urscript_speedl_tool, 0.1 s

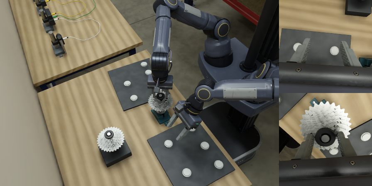R 22 946 727, 0 100 0, -99 0 12, 48. L 69 899 503, -49 84 -25, -46 0 89, 59. Base. Camera 1123, -6 78 62, 100 8 0

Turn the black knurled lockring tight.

speedl(in_tool([-0.002, -0.001, 0.007, -0.01, -0.01, -2.03]), a=5) # right
rq_move(145) # right
speedl(in_tool([0.000, 0.000, 0.000, 0.00, 0.00, 0.00]), a=5) # left
rq_move(117) # left
set_base([0.000, 0.000, 0.00])
